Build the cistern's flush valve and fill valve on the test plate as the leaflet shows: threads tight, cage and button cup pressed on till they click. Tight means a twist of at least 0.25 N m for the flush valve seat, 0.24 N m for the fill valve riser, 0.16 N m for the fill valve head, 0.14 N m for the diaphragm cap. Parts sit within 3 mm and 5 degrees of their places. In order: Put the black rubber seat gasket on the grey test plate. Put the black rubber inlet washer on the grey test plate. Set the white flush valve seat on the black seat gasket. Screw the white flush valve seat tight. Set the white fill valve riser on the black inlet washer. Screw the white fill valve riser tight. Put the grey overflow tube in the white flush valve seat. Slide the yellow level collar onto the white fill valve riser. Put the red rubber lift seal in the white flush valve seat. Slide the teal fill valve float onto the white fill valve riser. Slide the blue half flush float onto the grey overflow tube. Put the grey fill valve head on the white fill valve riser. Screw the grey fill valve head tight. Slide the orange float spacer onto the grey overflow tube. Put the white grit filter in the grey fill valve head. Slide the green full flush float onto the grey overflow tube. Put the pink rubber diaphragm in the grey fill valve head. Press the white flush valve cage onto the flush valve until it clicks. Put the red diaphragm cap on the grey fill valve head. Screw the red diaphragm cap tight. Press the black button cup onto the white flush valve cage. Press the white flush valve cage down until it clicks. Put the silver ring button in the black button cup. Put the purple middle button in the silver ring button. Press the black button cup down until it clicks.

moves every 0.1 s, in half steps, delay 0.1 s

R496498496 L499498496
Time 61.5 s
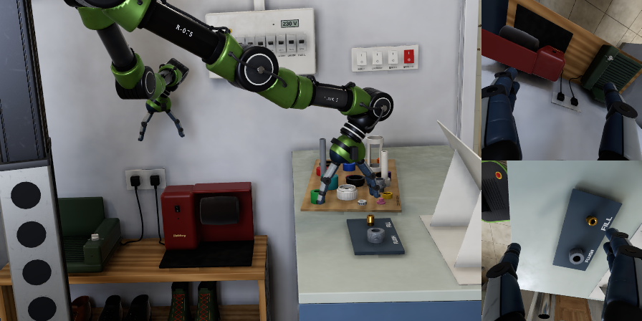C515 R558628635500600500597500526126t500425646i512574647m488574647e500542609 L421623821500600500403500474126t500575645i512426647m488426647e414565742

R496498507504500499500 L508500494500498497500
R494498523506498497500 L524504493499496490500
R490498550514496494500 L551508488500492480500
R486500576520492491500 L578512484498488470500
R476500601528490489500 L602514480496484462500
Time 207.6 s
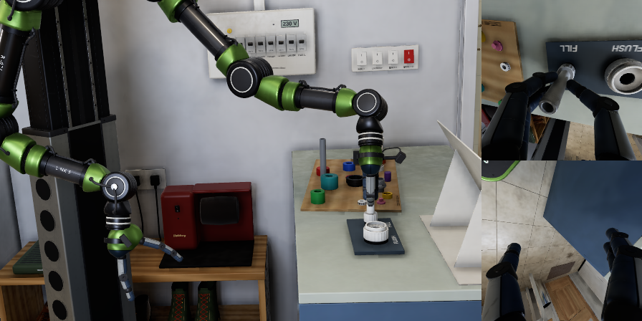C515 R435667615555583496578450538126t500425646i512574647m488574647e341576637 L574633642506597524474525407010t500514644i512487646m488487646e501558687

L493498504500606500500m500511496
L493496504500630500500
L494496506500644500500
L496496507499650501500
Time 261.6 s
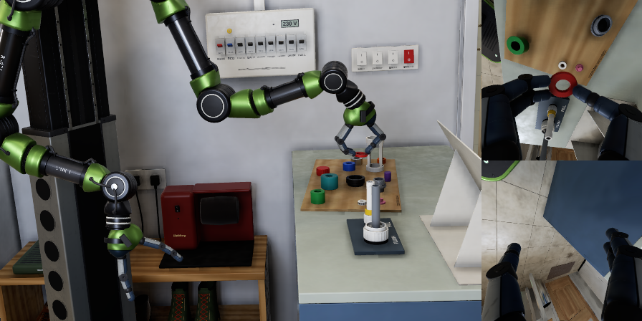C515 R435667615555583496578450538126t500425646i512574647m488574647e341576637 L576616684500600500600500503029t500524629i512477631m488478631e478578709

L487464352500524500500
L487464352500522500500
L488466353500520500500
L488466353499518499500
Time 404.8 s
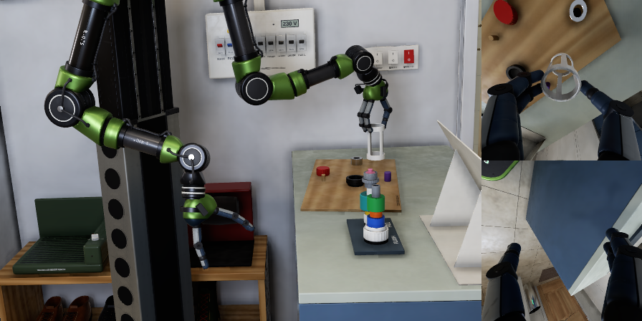C515 R480656632555583496578450538126t500425646i512574647m488574647e386565654 L603611761501600500584500555051t500534645i512465647m488466647e504573739

L474448367
L474452364
L473456363499502501500
L473458363
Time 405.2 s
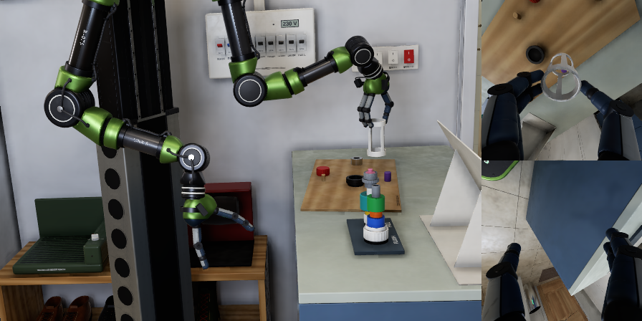C515 R480656631555583496578450538126t500425646i512574647m488574647e386565654 L599603740501600500584499555051t500534645i512465647m488466647e501573736

L473460363499504501500
L474460362
L474462362500504500500
L474462362500504500500
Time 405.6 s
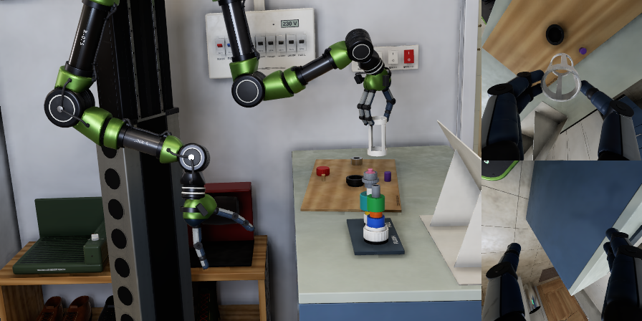C515 R480656631555583496578450538126t500425646i512574647m488574647e386565654 L594597715500600501585499553051t500534645i512465647m488466647e503573733

L473462360499506501500
L473464360499506501500
L473464360499506501500
L471464362499506501500
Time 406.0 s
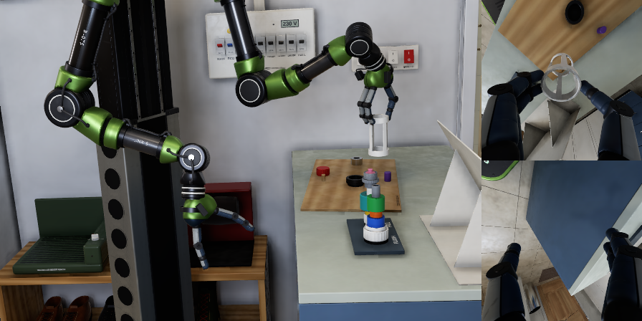C515 R480656631555583496578450538126t500425646i512574647m488574647e386565654 L591592696500600501586499551051t500534645i512465647m488466647e508571726

L471464362499506501500
L471464362499506501500
L473464363
L471464362499506499500
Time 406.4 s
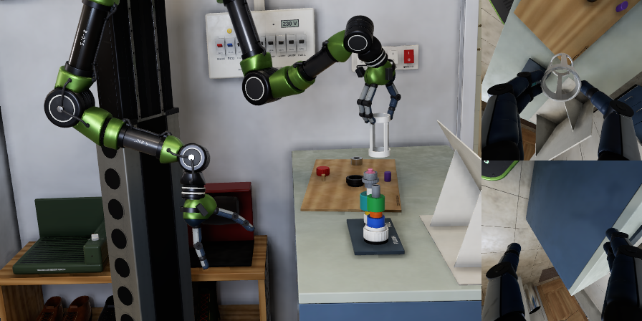C515 R480656631555583496578450538126t500425646i512574647m488574647e386565654 L587586671500600501588500548051t500534645i512465647m488466647e513568716

L473466360
L473466360
L473468360499504501500
L471468362
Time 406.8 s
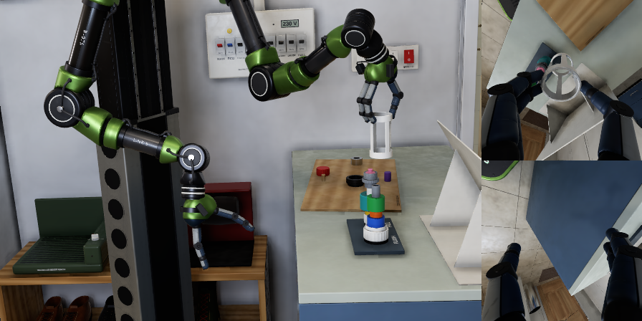C515 R480656631555583496578450538126t500425646i512574647m488574647e386565654 L583582652501600501589499546051t500534645i512465647m488466647e517563703

L471472362
L471474362
L473480360
L473488363
